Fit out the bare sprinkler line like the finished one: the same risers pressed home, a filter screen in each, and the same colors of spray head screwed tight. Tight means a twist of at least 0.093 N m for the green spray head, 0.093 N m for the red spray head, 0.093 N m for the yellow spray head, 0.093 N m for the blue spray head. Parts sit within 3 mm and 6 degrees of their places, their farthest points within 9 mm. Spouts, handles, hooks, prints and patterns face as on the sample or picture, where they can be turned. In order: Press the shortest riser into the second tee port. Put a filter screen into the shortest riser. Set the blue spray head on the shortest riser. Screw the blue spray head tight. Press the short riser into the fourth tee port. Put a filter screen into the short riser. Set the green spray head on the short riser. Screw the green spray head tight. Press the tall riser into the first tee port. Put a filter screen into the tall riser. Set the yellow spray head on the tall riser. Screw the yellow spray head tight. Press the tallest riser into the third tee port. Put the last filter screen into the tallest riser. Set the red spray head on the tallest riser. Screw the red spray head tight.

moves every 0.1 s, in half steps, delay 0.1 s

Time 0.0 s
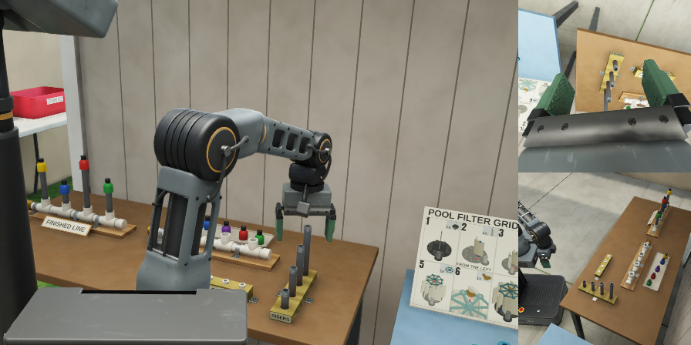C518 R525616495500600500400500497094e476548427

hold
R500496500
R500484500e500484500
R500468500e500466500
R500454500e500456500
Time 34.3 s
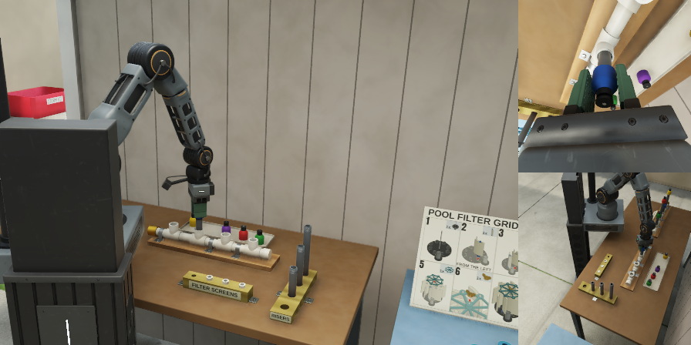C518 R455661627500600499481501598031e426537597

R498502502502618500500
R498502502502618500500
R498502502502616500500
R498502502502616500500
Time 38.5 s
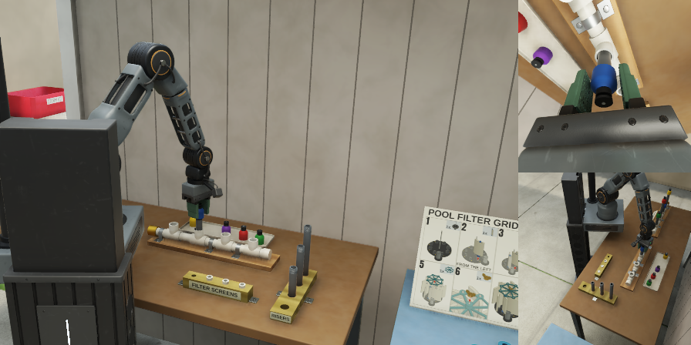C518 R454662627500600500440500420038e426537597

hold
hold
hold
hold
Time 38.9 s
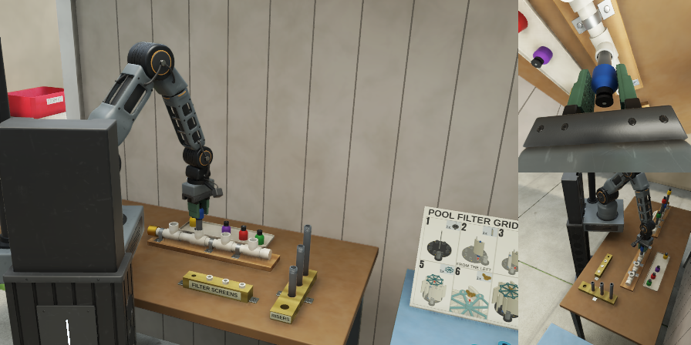C518 R454662627500600500440500420031e426537597

hold
R500500500500508500500
R500500500500546500500
R500500500500588500500
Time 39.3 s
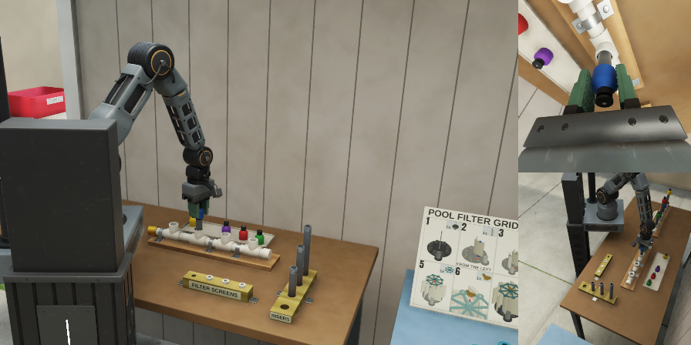C518 R454662627500600500435500424031e426537597

R500500500500610500500
R500500500500616500500
R498500500502616500500
R498500498502616500500
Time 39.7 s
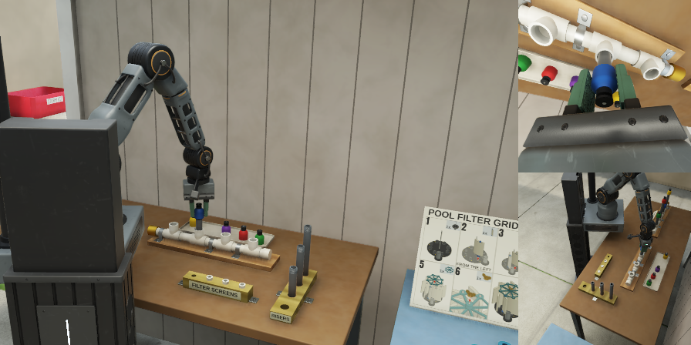C518 R455662627500600499400500492031e426538597

R498500498500616500500
R498500498500616500500
R498500498500614500500
R496500500500614502500
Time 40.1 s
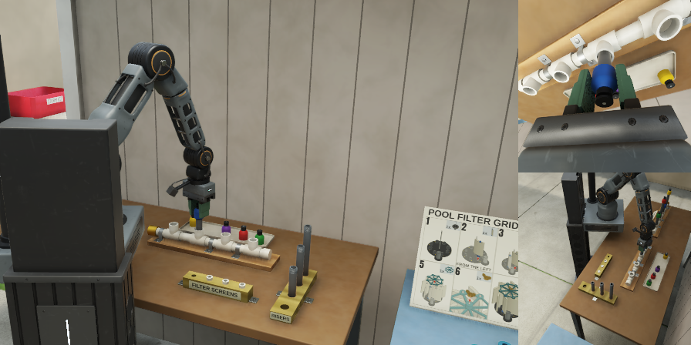C518 R455662627500600500427500569031e426538597

R496500500502616500500
R496500500502616500500
R496500500502616502500
R496500500502616502500
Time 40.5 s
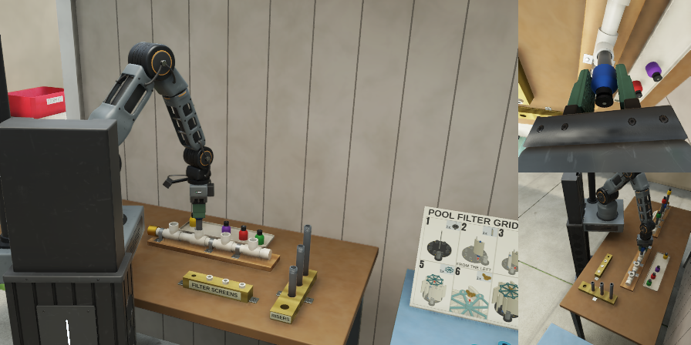C518 R455662627500600500502500600031e426538597

R496500502502616502500
R496500502502614500500
R496500502502614500500
R498500502502616500500
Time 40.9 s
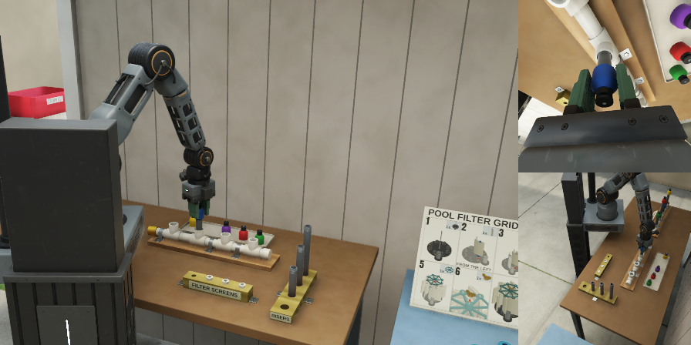C518 R455662627500600500575500566031e426538597

R498500502502616500500
R498500502502616500500
R498500504502616500500
R498500504502608500510
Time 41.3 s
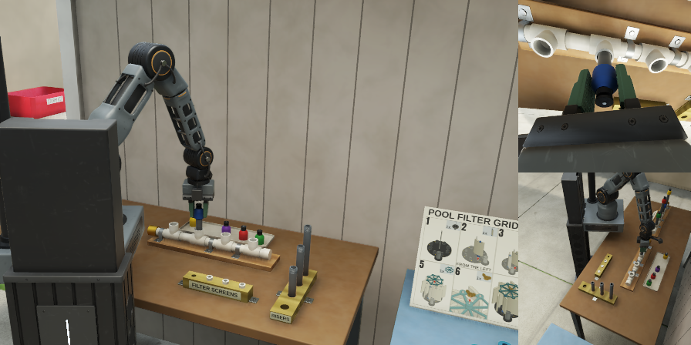C518 R455662627500600500599500488031e426538597

R498500504502570500507
hold
hold
hold
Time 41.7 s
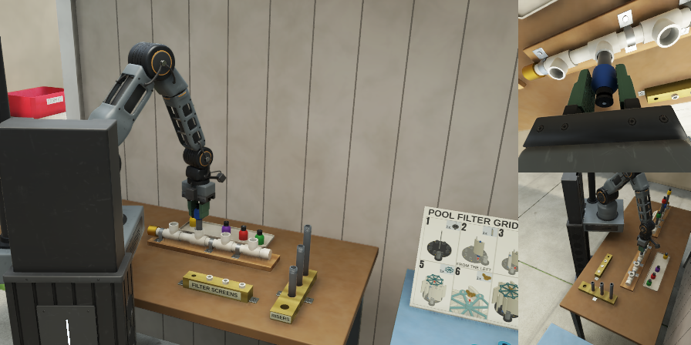C518 R454662627500600500586500449034e426538597

R500500500
R502500498500500500500
hold
hold
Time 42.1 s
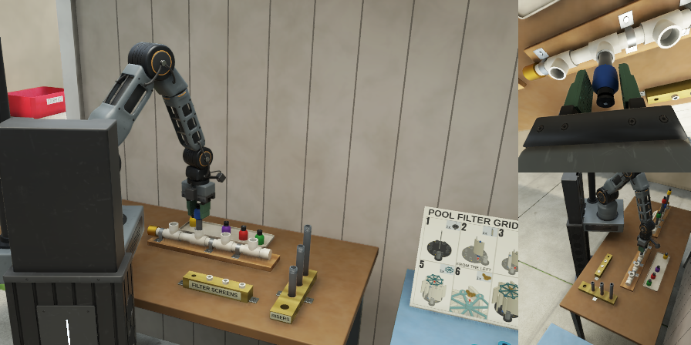C518 R454662627500600500586500449038e426538597

hold
R500500500500454500500
R500500500500408500500
R500500500500386500500
R500500500500384500500
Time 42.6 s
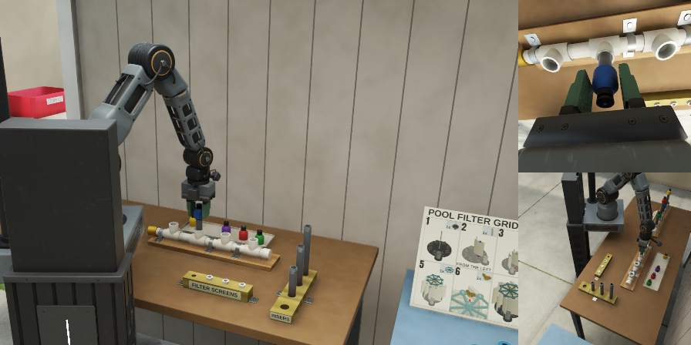C518 R454662627500600500598500478038e426538597

R500500500500384500500
R500500500500384498500
R500500500500384498500
R500498500500384500500
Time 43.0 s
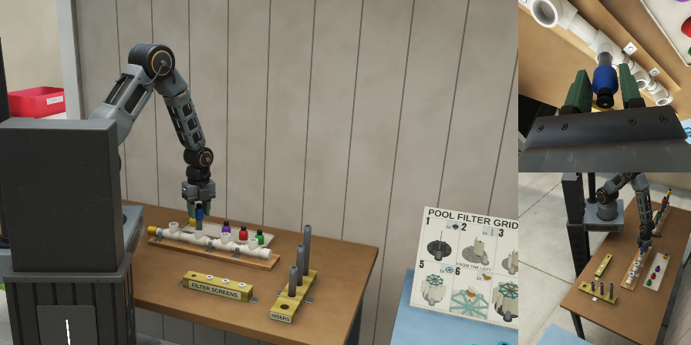C518 R454662627500600500582500558038e426538597

R500500500498386500500
R500500500498386500500
R498500502500384500500
R500500502500384500500
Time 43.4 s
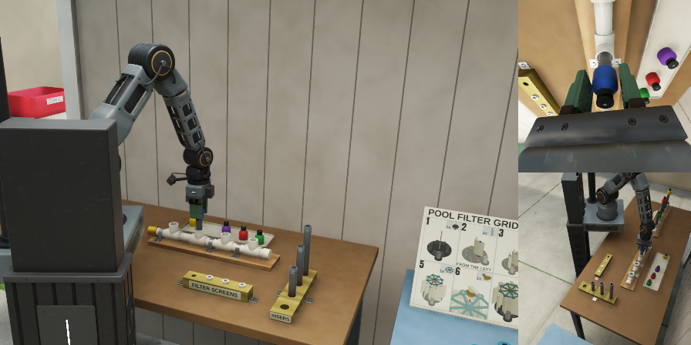C518 R454662627500600500512500599038e426538597

R500500500500384500500
R500500500500384500500
R500500500500386500500
R500500500500386498500
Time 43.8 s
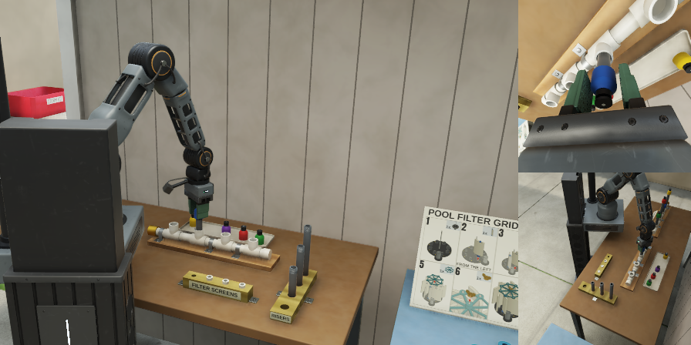C518 R454662627500600500434500575038e426538597

R500500500500384498500
R500500500498384500500
R500500500498384500500
R500500500500384500500
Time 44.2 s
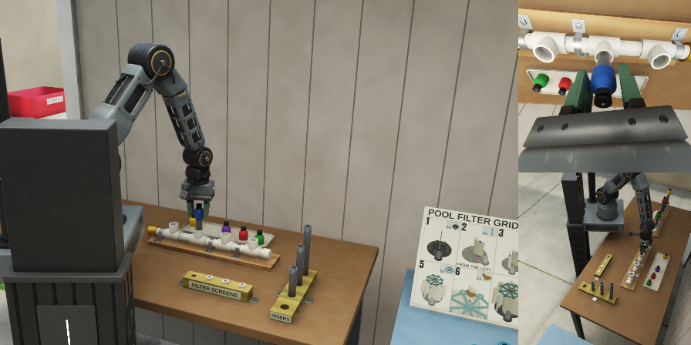C518 R454662627500600500400500502038e426538597

R500498500500384500500
R500500500500392500500
R500500500500432500500
R500500500500474500500
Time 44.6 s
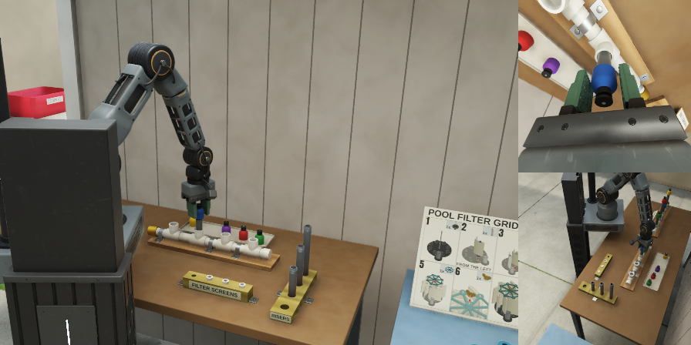C518 R454662627500600500431500428038e426538597

hold
R500500500500500500489
hold
hold
hold
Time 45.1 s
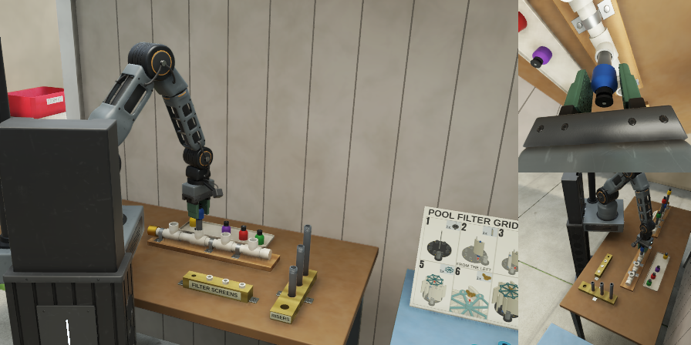C518 R454662627500600500440500420038e426538597

hold
hold
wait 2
R500500500500546500500
R500500500500594500500
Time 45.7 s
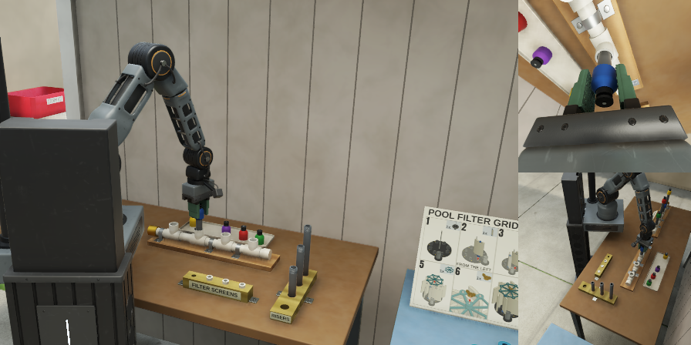C518 R454662627500600500440500420031e426538597

R500500500500614500500
R500500498500614500500
R498500498500616500500
R498500498500616500500
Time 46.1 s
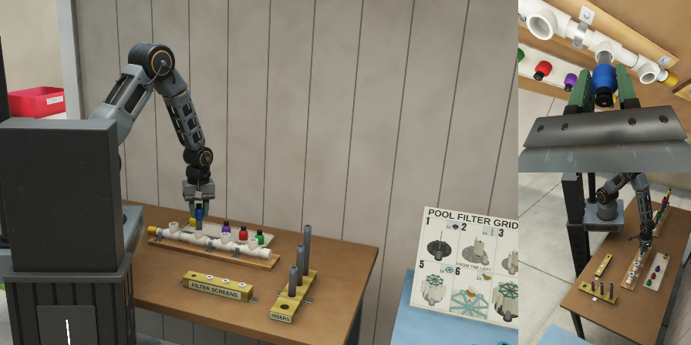C518 R455662627500600500402500481031e426538597

R498500498500616500500
R498500498500616500500
R498500498500614500500
R496500500500614500500
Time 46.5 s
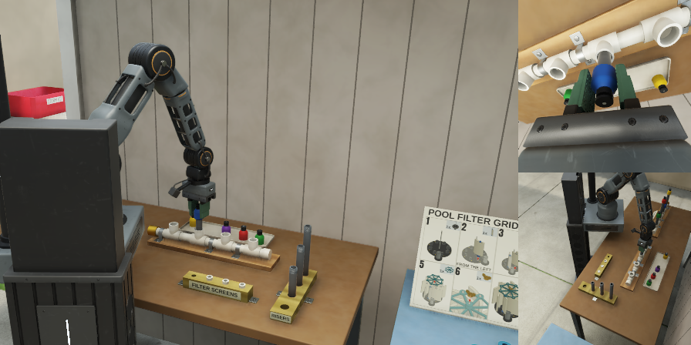C518 R455662627500600500421500561031e426538597

R496500500502616500500
R496500500502616500500
R496500500502616500500
R496500500502614502500
